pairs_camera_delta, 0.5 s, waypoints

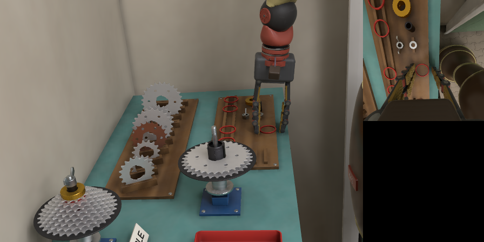R 221 6 1229, 1 90 44, 99 5 -12, 49. Base. Camera 577, -12 -90 -43

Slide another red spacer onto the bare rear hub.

position x=+0 y=+1 z=+1 rotation rx=-0.1 ry=+0.4 rz=+0.0 grip=-13
